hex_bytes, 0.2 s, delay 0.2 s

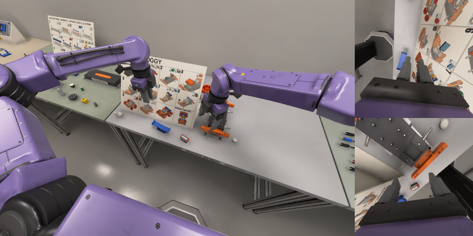R 131 468 354, -10 99 -5, 47 1 -88, 76. L -131 417 439, 0 100 0, 36 0 93, 20. Base. Camera 1429, 0 79 62, 100 0 0

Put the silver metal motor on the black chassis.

6E670D8D27E78566BF316800800800800800800CA4800800800
